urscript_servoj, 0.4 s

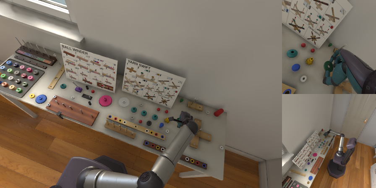R joints 74 50 53 71 -19 44 -33, 565 -374 127, 0 1 -100, 100 0 0, 19, tips 17 22 106, 17 69 108, 6 44 71, -10 41 63, -21 39 57. Torso joints 515. Base. Camera 117 -161 1058, 50 9 -86, 33 -94 10
servoj([1.2845, 0.8725, 0.9225, 1.2428, -0.3285, 0.7604, -0.5760])
rq_move(203)
set_thumb([0.017, 0.022, 0.106])
set_index([0.017, 0.069, 0.108])
set_middle([0.006, 0.044, 0.071])
set_ring([-0.010, 0.041, 0.063])
set_little([-0.021, 0.039, 0.057])
set_torso([0.515])
set_base([0.000, 0.000, 0.0000])

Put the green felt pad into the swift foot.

servoj([1.1416, 1.0079, 0.7265, 0.8272, -0.3611, 0.8590, -0.4008])
rq_move(205)
set_index([0.017, 0.068, 0.107])
set_ring([-0.010, 0.041, 0.062])
